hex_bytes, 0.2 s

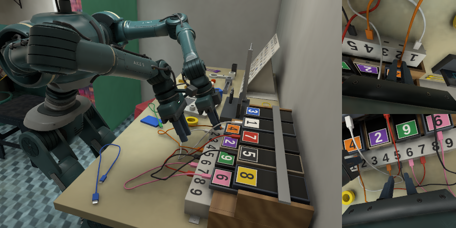R 47 404 663, 40 91 -13, -31 1 -95, 28. L 161 419 754, 41 91 -11, 31 -3 95, 11. Base. Camera 503, 0 45 89, 100 -1 0

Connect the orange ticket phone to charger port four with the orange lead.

800800800800800800BF17D9800829800800800FFF800800800
